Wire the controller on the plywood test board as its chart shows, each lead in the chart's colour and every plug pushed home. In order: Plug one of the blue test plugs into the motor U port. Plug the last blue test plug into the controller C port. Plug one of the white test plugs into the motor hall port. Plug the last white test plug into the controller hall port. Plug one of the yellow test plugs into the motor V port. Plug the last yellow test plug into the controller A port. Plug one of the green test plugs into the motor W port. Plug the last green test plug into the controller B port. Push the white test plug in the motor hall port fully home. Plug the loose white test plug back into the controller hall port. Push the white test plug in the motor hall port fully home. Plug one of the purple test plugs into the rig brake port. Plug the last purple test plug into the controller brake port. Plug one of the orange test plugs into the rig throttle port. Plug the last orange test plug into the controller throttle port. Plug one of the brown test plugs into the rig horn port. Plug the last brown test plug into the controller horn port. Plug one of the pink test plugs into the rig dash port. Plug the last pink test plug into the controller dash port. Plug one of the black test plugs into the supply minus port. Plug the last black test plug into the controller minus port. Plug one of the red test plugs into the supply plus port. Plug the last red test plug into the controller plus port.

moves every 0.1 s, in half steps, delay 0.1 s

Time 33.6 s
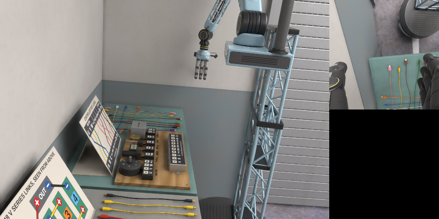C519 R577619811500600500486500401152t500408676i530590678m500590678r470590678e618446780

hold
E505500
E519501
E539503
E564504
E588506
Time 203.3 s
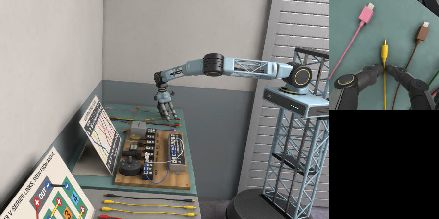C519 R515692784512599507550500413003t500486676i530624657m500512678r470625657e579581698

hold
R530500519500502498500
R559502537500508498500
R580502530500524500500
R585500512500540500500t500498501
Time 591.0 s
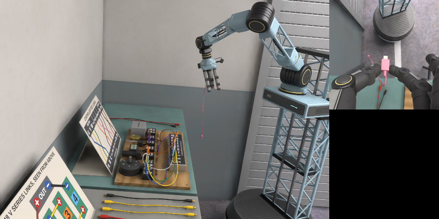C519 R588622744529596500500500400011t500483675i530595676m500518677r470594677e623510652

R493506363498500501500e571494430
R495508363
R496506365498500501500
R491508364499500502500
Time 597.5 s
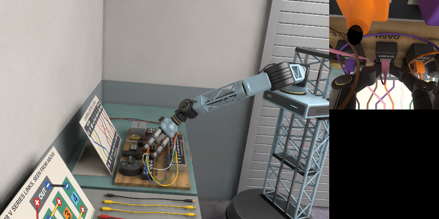C519 R497680634432573497502498400011t500484674i530609668m500518677r470609668e639571603

R499500502
R499496502
R499494502
R499494502
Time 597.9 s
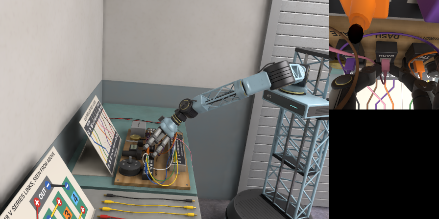C519 R497680634433574497502498400011t500484674i530609668m500519678r470609668e638570603

hold
hold
Rt500491502i500515488m500503501r500516488
R501498502t500486502m500507501
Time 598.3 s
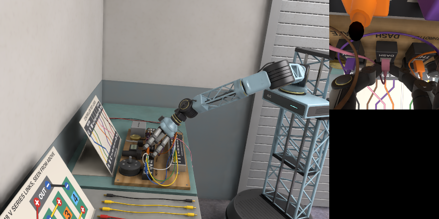C519 R497679634433574497502498400011t500484674i530610668m500519678r470609668e638569603

Rt500485502i500512491m500508500r500513490
Rt500488501m500507500
Rt500492501i500502499m500502500
Rt500495500m500499500
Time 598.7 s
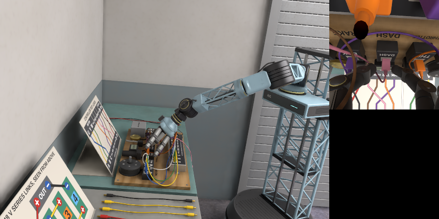C519 R497679635433574498502498400033t500470676i530624657m500526678r470624657e638569603

R502494499t500497500
R504486501t500499500
R509468502t500501500
R513450501t500502500
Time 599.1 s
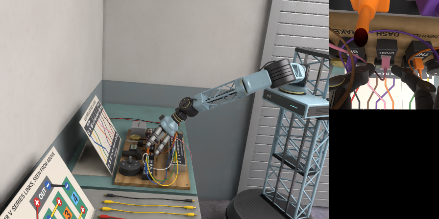C519 R498677635433574498502498400034t500468676i530625657m500525678r470624657e639568603

R518424499t500504500e523432502
R530404503t500504500e534414504
R551394507t500504500e552402503
R575400518501498498500e566402501
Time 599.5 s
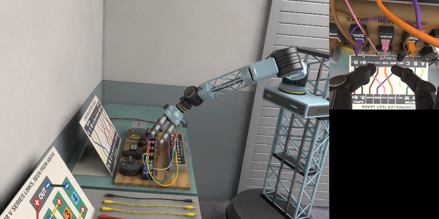C519 R503660635432574497502498400030t500471676i530625657m500525678r470624657e644554603

R599434532502490491500e566418501
R615470544505484486500e556438502
R620498556506476484500e542454503
R623510559507472480500e525458510
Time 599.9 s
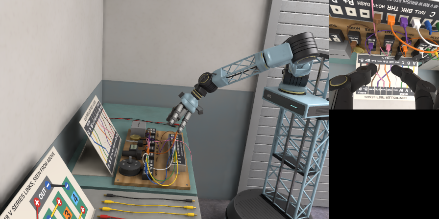C519 R525648642438578493511500401028t500473676i530625657m500525678r470625657e658538603

R621516561509470477500e514460515
R621516559509470477500e509462518
R621516561509470477500e503464520
R619520560507470478500e494472518
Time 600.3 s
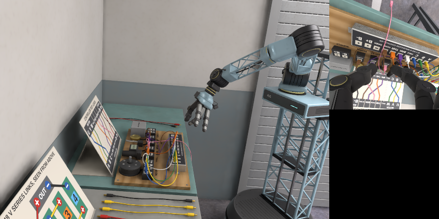C519 R552651654452586485533502406028t500473676i530625657m500525678r470625657e663530605

R605546553504474482500e479504506
R586576544500480492500e463542491
R550602526497488503500e446576483
R520616511493494512500e423572499
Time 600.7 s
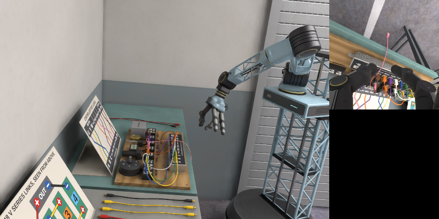C519 R573663664462590479549500413028t500473676i530625657m500525678r470625657e660531606

R503622505489498515500e400560522
R502624506488500518500e386562538
R503618503488500518500e400582528
R505606503489500515500e432608507
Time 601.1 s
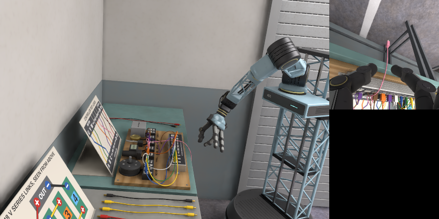C519 R574689665452583472550500414028t500473676i530625657m500525678r470625657e641546608

R504586501493500512500
R502566501494500510500
R501540502496500507500
R499518502
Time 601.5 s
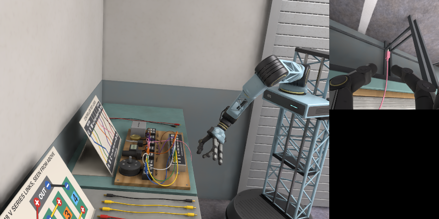C519 R575705665445577468550500413028t500473676i530625657m500525678r470625657e631567609

hold
hold
hold
R488510487501504496500t500499500m500501500
R474522472502510493500
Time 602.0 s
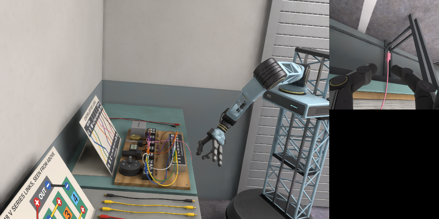C519 R574706665444577468550500414028t500473676i530625657m500525678r470625657e630570609

R465532460502514491500
R460538457502514491500
R458542457502514491500
R459544463504512491500
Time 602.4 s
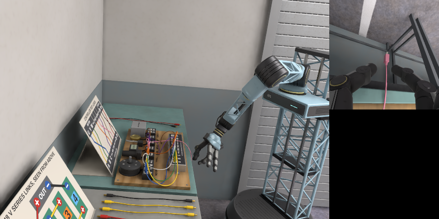C519 R567713658446580473543498410030t500473676i530625657m500526678r470625657e631568608

R467540476
R478534485
R488518495
R496506499
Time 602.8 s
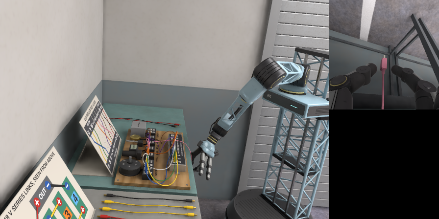C519 R560722652448582477538498407030t500472676i530625657m500526678r470625657e629570609

hold
hold
R502496501t500502500m500498500
Rt500505500m500495500
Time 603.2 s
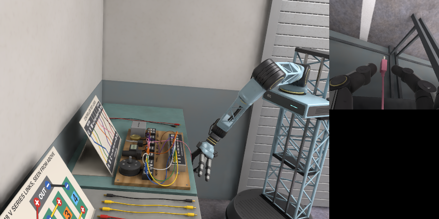C519 R560723652448582477538498407030t500472676i530625657m500526678r470625657e629571609

R501496502m500495500
Rt500505500m500495500
Rt500505500m500495500
Rt500505500m500495500
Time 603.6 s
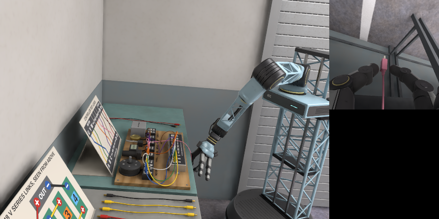C519 R560722652448582477538498407019t500478676i530625657m500520678r470625657e629571609

Rt500505500m500495500
Rt500505500m500494500
Rt500505500m500494500
R502498501t500504499m500494498e505506497
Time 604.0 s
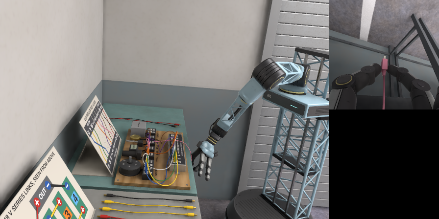C519 R560722652448582477538498407010t500482676i530625657m500515679r470625657e629571609

R518488506t500512495i500497503m500481491r500495505
R536472509t500520490i500493506m500469483r500493506
R550452516498496501500t500523488i500491508m500466480r500493506
R555432521498490501500t500523489i500492506m500465481r500490508
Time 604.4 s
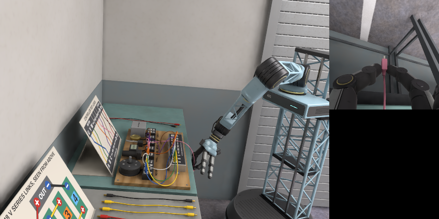C519 R565718653448582477538498408006t500484676i530621661m500513678r470619662e631569608

R537408521498474501500i500492506r500493505
R512390515498458499500i500493505r500495503
R493386512496452499500i500497502r500497502e477414545
R485388512494450500500e474420550
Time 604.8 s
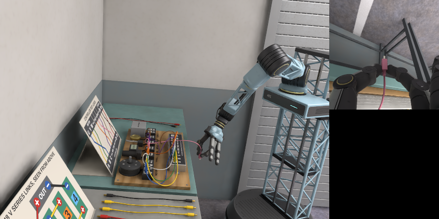C519 R571697657454582465557497418005t500485675i530608670m500513678r470606671e632554611

R484388510496448499500e475422556
R478390510495448497500e479424555
R460402506493450498500e473444555
R441418505494450500500e464466553
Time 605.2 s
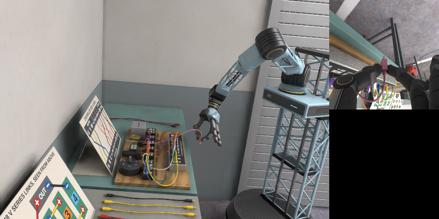C519 R568674658471581448583494445005t500485675i530605672m500513678r470606672e628538621

R412436502496448499500e450490554
R392452499496450499500e437518553
R385468497496454499500e431538551
R387480496496458499500e431548551
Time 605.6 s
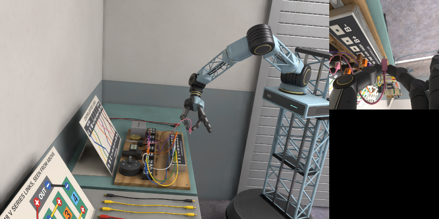C519 R549662658493579439597493478005t500485675i530605672m500513678r470606672e619535632

R406502496496468501500
R433534495496480501500
R461550492496490501500
R480550493
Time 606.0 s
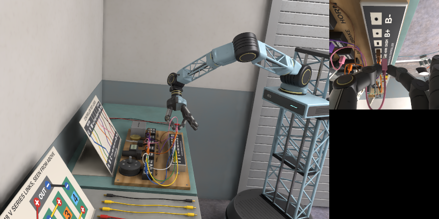C519 R532663657506578438600491499005t500485675i530605672m500513678r470606672e606546641

R491534496
hold
hold
R502500501501498502500
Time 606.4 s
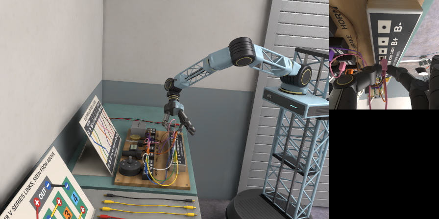C519 R529670656507577437600492501005t500485675i530605672m500513678r470606672e602552643

R501504502503490505500
R497510503504482507500
R497512503502482508500
R499514504501488504500
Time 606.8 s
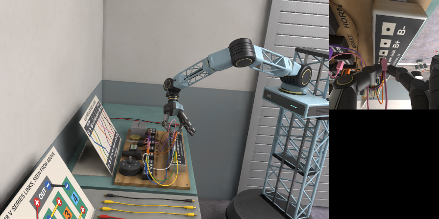C519 R529672657509579439599495510005t500485675i530605672m500513678r470606672e602553643

R500512500501494502500
R500510500
R500508500
R501508502
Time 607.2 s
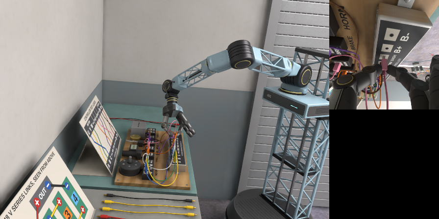C519 R529674657511579440599497514005t500485675i530605672m500513678r470606672e601556643

hold
R500506500
hold
hold
R502510499
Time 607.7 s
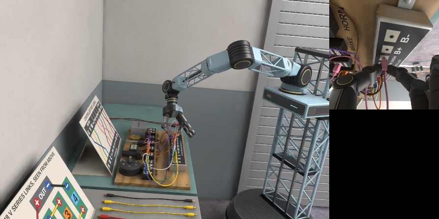C519 R529675657511579439599497514005t500485675i530605672m500513678r470606672e601556643

R502516499
R500518500
R500522500
R502522499e498520494
